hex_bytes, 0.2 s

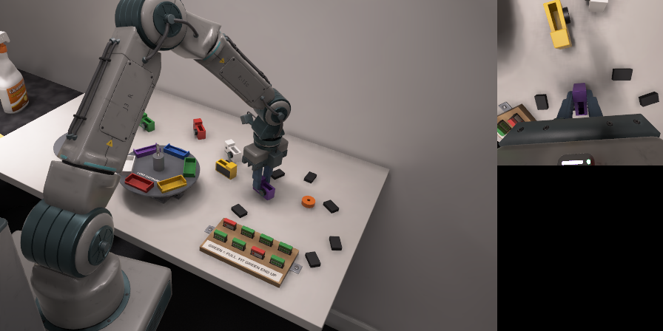R 92 720 874, 0 100 0, 75 0 66, 23. Camera 759, 5 61 79, 100 -8 0

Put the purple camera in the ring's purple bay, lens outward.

8CE7BA6BD7FF8009C8E01
